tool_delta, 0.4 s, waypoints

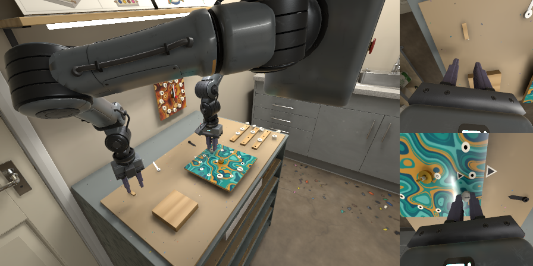R 22 561 783, 1 100 0, -88 0 48, 19. L -277 530 522, 0 100 0, 85 0 52, 36. Base. Camera 633, -4 52 85, 100 7 0

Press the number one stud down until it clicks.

R500500505500500500494 L500500499 B500500500
